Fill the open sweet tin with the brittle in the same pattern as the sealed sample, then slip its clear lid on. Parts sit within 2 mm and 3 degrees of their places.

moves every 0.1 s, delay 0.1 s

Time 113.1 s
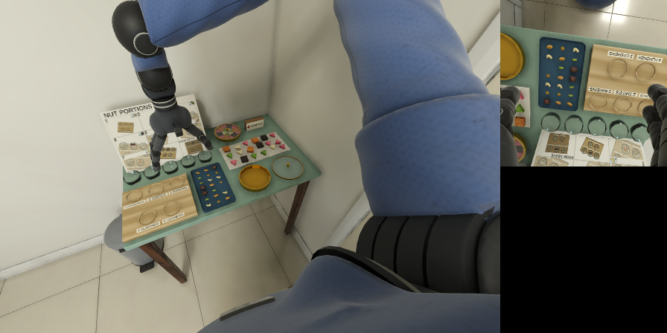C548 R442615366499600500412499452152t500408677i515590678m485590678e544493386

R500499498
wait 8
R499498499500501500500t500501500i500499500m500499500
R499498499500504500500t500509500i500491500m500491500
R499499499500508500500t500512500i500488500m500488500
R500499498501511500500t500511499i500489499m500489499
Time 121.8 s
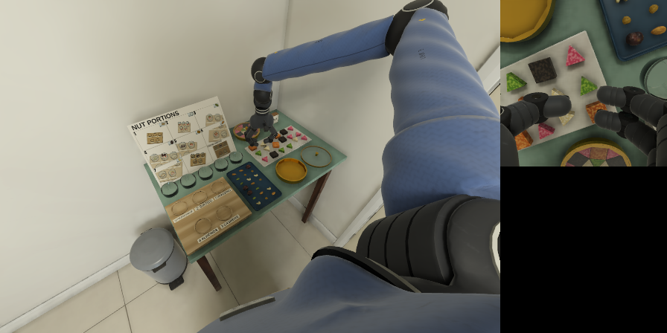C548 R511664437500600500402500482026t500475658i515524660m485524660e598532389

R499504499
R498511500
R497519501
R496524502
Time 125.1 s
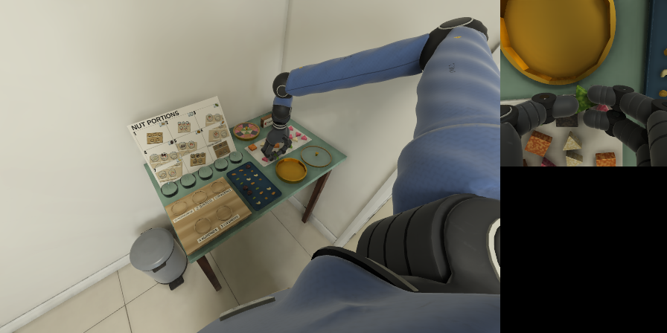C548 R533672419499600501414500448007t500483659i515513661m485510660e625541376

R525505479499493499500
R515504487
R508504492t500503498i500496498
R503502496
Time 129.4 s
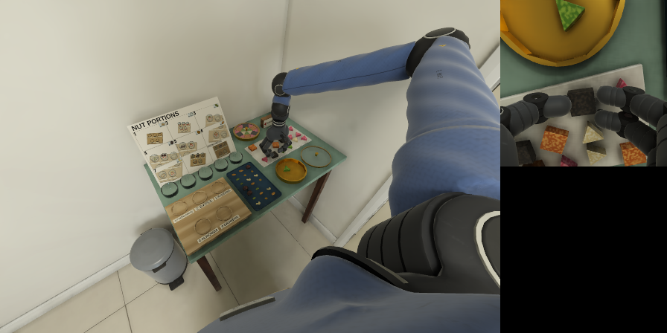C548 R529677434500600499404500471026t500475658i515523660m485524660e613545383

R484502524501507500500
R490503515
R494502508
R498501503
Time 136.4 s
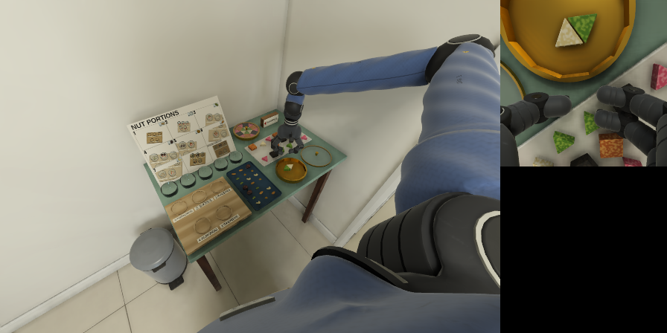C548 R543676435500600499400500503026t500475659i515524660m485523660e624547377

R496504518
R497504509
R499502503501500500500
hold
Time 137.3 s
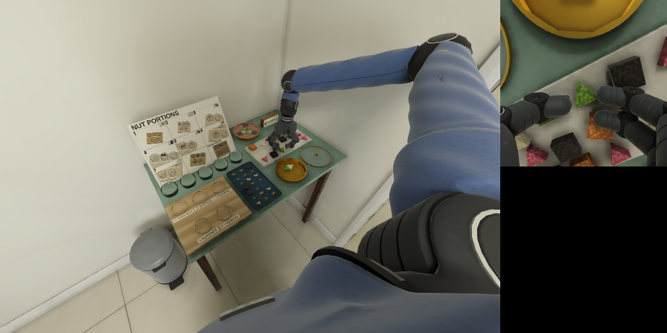C548 R541679444500600500400500491024t500476659i515523660m485523660e618548381

Rt500503500i500495500m500495500
R499498499500500500500t500502500i500495500m500495500
R500498498t500503500i500495500m500495500
Rt500504500i500495500m500495500
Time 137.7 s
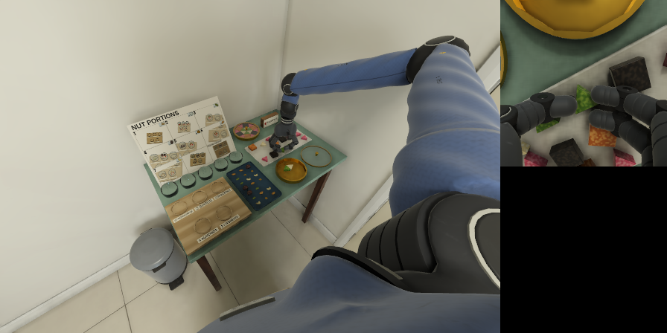C548 R541681444500600500400500492012t500482659i515516660m485516660e617549381

Rt500504500i500495500m500495500
R499497499t500499500i500499500m500494500
R499495499t500499499i500500499m500494499
R499491499t500502498i500498498m500498498
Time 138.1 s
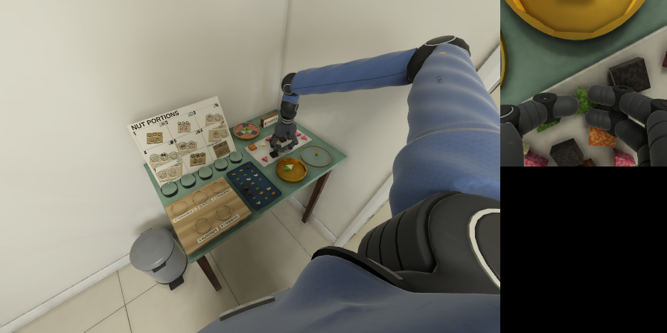C548 R541681444500600500400500492007t500483660i515513661m485512662e618549381

R500487498t500505497i500496498
R502485494500499500500
R504486488500497500500t500504498i500496499e508494495
R507488478500491500500t500503499i500497499
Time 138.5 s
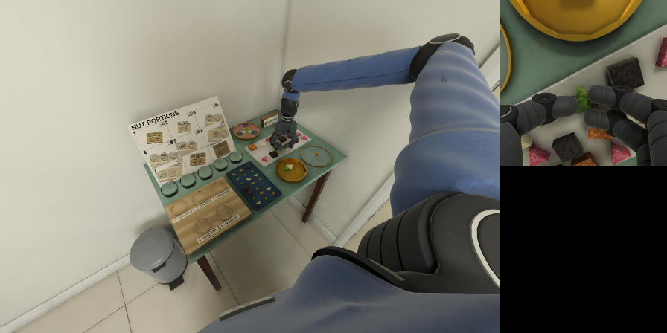C548 R541677443500600500400500491007t500483659i515513661m485511660e619547380

R509490468500485500500
R513492460500478500500i500496498
R514495456499474500500
R514498456499474499500t500503498m500498499e524502482
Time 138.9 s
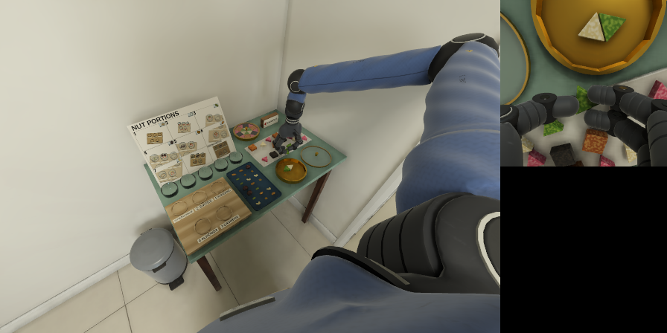C548 R546674430500600501406500466007t500483659i515513661m485512660e632546372

R512501460499478499500t500504498e521500484
R510503467499486500500
R508504475499493500500
R505505483500497500500t500503498
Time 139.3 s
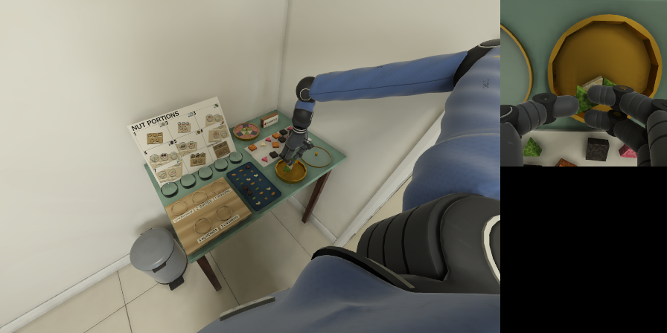C548 R551675415500600500418500442007t500483659i515513661m485512660e639548366

R502504491500499500500t500503499m500499499
R501502496
hold
hold
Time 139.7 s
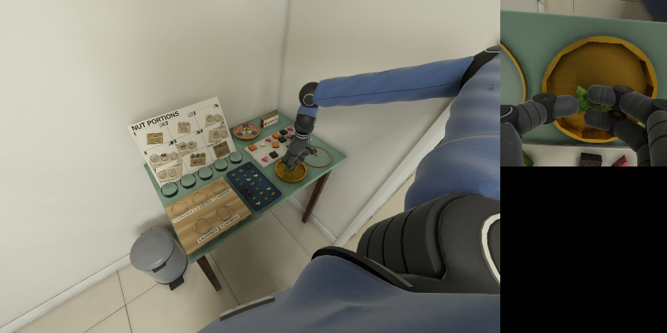C548 R552677412500600500419500441007t500483659i515513661m485512660e640548365

hold
R500500499500501500500m500499500
R501502499
R500506499500501500500
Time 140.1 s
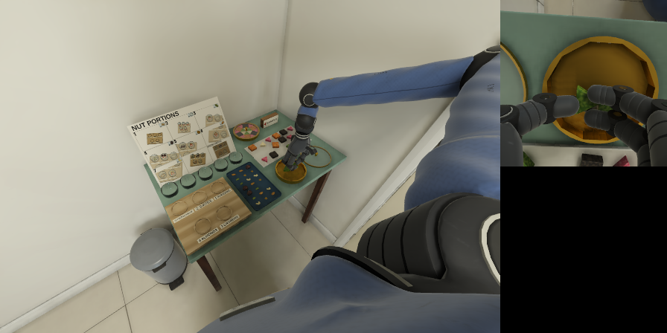C548 R553677412500600500419500442007t500483659i515513661m485512660e640549365

R500508499t500502499
R500507499
R500504499
R499501499
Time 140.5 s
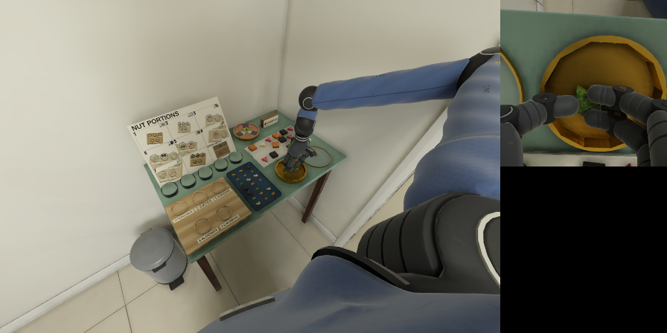C548 R553681412500600500419500442007t500483659i515513661m485512661e640549365

Ri500497498
hold
hold
Rt500501499i500498499m500500499
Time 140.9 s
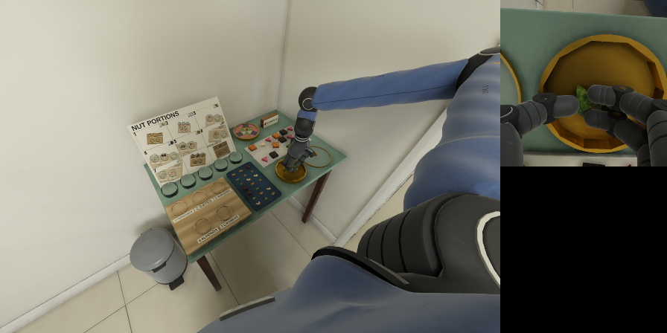C548 R553681412500600500419500442007t500483659i515513661m485512661e640550365

Rt500501500i500500501m500499500
Rt500498500i500502500m500502500
Rt500497500i500503500m500503500
Rt500496500i500504500m500505500
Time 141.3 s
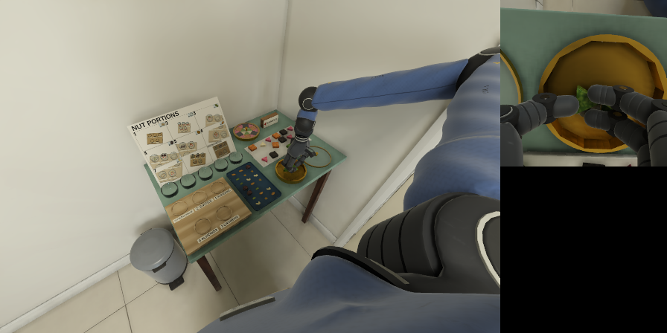C548 R553681412500600500419500442008t500483659i515514661m485512660e640550365

Rt500499500i500503500
Rt500501499i500501499
hold
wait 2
R500494499t500494500i500507500m500507500
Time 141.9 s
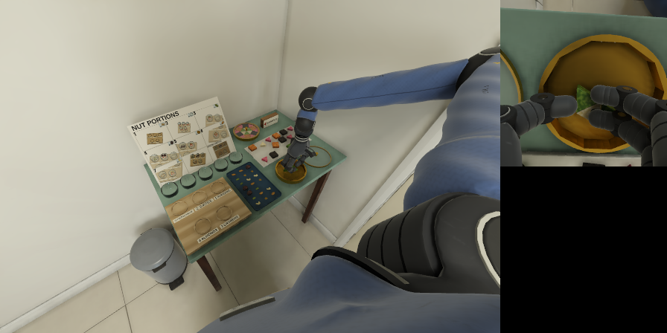C548 R553681412500600500419500442013t500481659i515517660m485517661e640550365

R500490500
R499489506500501500500
R499490514500503500500
R499492527500508500500t500499500e489495509
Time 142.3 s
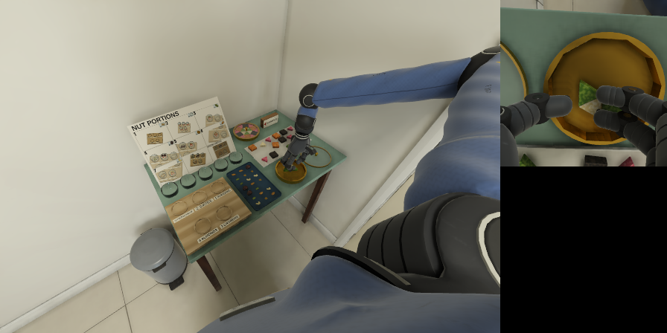C548 R553678415500600500417500444025t500476659i515523660m485523661e639549366

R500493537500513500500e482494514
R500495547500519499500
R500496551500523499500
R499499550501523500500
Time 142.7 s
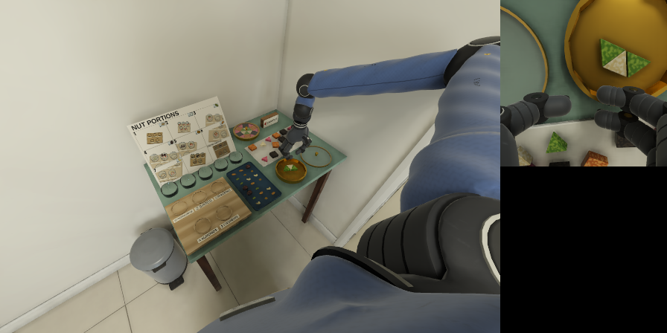C548 R553676434500600499406500467026t500475659i515524660m485524661e631546372

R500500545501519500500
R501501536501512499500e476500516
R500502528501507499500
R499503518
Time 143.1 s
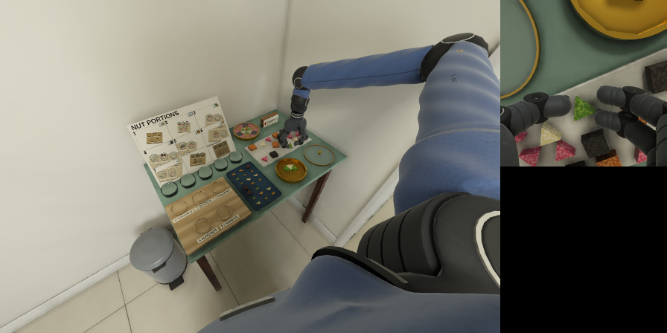C548 R553677450500600499401500486026t500475659i515524660m485524661e621546378

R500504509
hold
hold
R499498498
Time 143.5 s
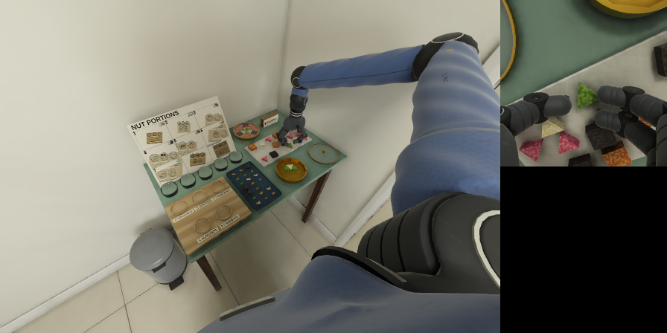C548 R553678453500600499401500487026t500475659i515524660m485524661e620547379

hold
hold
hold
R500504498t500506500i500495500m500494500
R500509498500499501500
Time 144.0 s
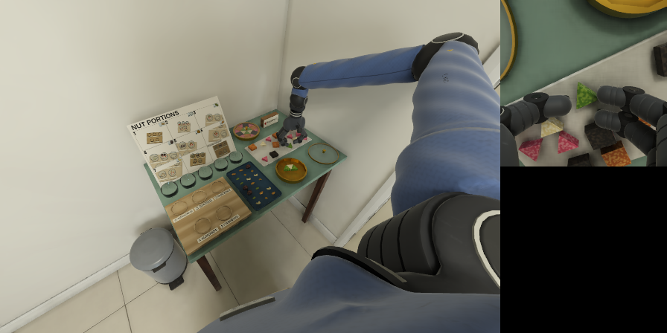C548 R553678453500600500401500487026t500475659i515524660m485524661e620547380

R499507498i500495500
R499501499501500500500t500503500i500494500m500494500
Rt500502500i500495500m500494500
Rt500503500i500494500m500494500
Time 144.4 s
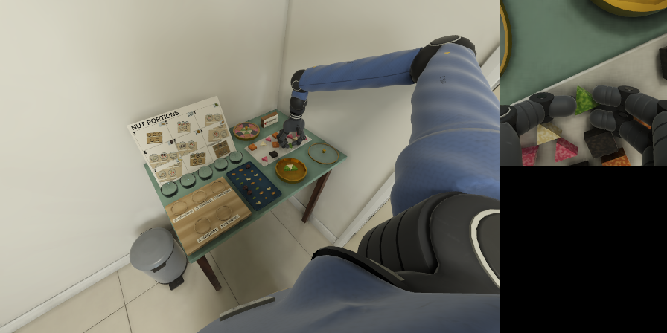C548 R553681453500600500401500486014t500481659i515518660m485517661e620548380

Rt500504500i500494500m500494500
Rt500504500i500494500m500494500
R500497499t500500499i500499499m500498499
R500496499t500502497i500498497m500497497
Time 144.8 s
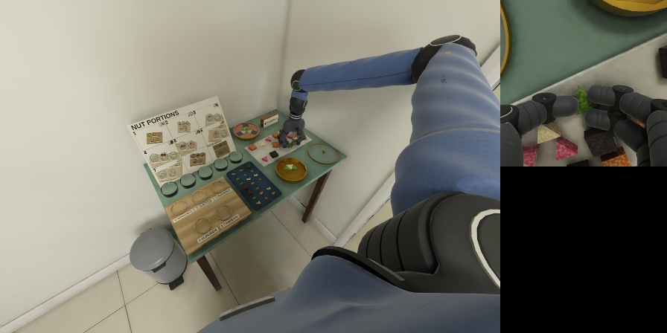C548 R553681453500600500401500486007t500483660i515513662m485512662e620548380

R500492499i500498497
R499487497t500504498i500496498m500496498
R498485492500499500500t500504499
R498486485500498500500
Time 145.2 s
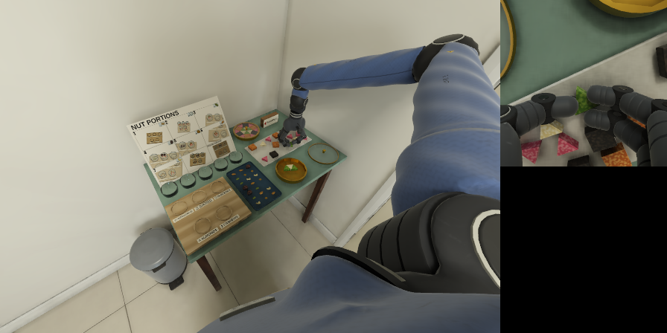C548 R553679452500600500401500486007t500483658i515513660m485511661e621547379

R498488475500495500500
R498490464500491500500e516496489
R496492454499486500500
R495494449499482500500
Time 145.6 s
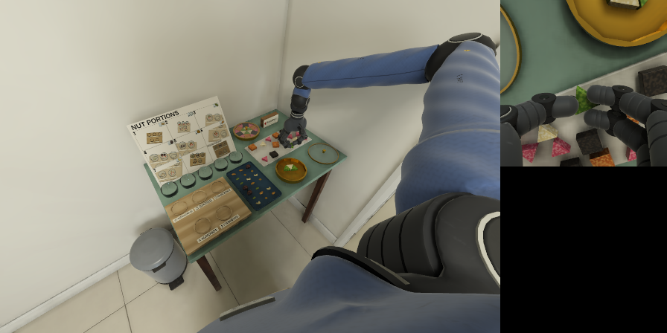C548 R552674443500600501402500479007t500483659i515513661m485511661e627546375

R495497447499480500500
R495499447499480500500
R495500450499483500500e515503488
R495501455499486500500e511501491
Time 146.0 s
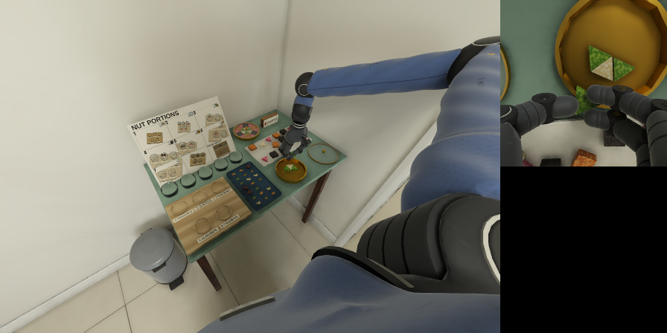C548 R550673422500600501412500453007t500483659i515513661m485511661e636546369

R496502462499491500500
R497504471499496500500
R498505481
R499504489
